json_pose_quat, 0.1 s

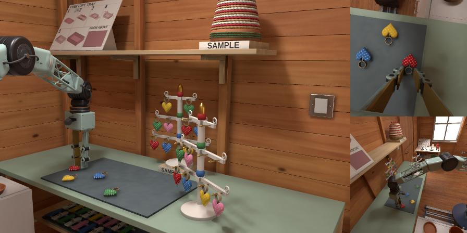R 993 455 37, -3 0 -100, -1 100 0, 36. Base. Camera 81 -736 510, 80 57 -17, 58 -81 1
{"arm": {"position": [0.993, 0.455, 0.037], "rotation": [0.016, 0.003, -1.000, -0.002], "gripper": 0.036}, "base": [0.000, 0.000, 0.000]}

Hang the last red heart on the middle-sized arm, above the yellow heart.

{"arm": {"position": [0.994, 0.455, 0.037], "gripper": 0.011}}
